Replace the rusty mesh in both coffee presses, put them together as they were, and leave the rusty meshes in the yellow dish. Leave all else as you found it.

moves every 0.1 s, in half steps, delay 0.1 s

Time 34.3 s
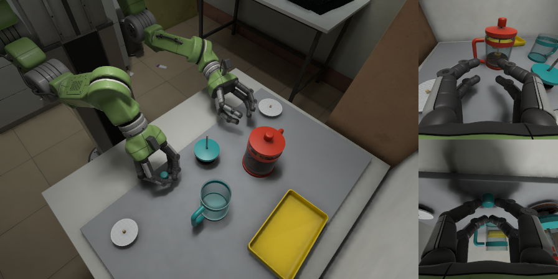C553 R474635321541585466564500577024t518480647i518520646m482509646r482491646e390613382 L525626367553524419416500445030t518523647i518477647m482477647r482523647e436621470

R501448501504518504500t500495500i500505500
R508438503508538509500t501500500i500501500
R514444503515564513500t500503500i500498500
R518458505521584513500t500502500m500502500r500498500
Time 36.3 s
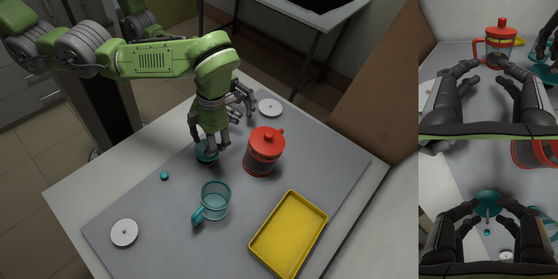C553 R499624339500600500555500416029t518477647i518523646m482522646r482478646e430578369 L525625367553524419416500445030t518523647i518477647m482477647r482523647e436621470

hold
hold
hold
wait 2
R494498500
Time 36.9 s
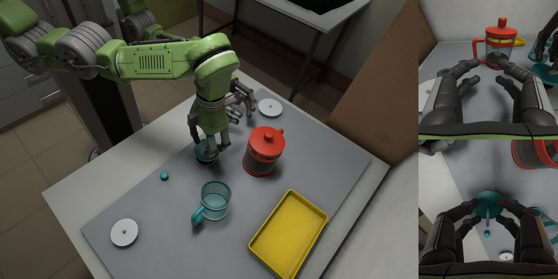C553 R499625340500600500555500416029t518477647i518523646m482522646r482478646e430579369 L525626367553524419416500445030t518523647i518477647m482477647r482523647e436621470

hold
hold
hold
R497512500t500505500i500496500m500496500r500504500
R496524501
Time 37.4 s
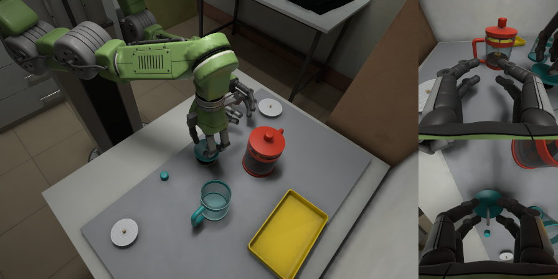C553 R499624339500600500555500416029t518477647i518523646m482522646r482478646e430579369 L525625367553524419416500445030t518523647i518477647m482477647r482523647e436621470

R494530500t500505500i500496500
R494532500t500505500i500496500m500496500r500504500
R492542500i500496500
R492552500500494503500t500499501m500497501r500503501
